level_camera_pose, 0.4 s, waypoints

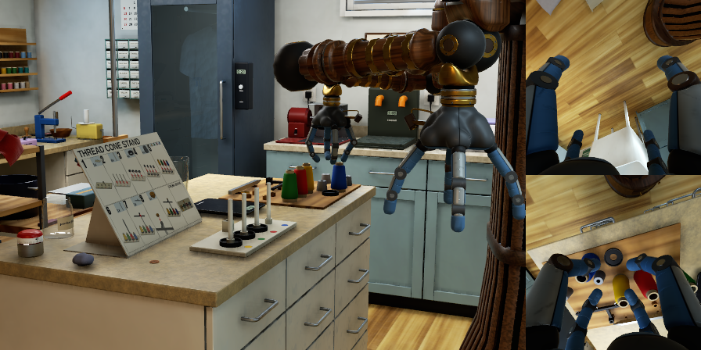R 235 375 2526, 0 100 0, -99 0 -10, 72, tips 0 -45 179, 45 0 179, 0 46 179, -45 0 179. L 335 278 1266, 0 100 0, 18 0 98, 195, tips 0 110 179, 110 0 179, 0 -110 179, -110 0 179. Base. Camera 1376, 0 17 99, 100 0 0
R559594881500600500401500490072t500500500i500500500m500500500r500500500 L584569567500600500518500598195t500500500i500500500m500500500r500500500 B500500500

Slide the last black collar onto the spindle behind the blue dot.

R559595880500600500406500466075t500498500i502500500m500502500r498500500
